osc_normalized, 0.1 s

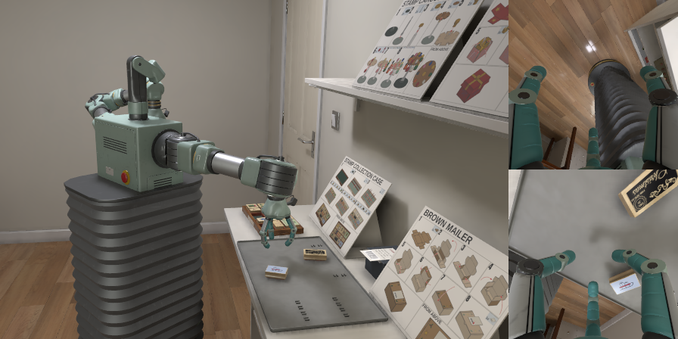R 274 -401 898, 2 1 -100, -49 -87 -1, 62, tips 0 -39 146, 35 20 146, -34 19 147. L 303 330 1114, 0 -1 -100, 76 -65 0, 142, tips 0 82 147, 71 -41 147, -71 -41 147. Base. Camera -797 -1339 1507, 69 68 -25, 70 -71 2

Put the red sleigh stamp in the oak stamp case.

[-0.093, -0.089, -0.018, 0.000, 0.000, 0.000, 0.12, 0.000, 0.000, 0.000, 0.000, 0.000, 0.000, 0.000, 0.000, 0.000, 0.000, 0.000, 0.000, 0.000, 0.000, 0.000, -1.00, 0.000, 0.000, 0.000, 0.000, 0.000, 0.000, 0.000, 0.000, 0.000, 0.000, 0.000, 0.000]
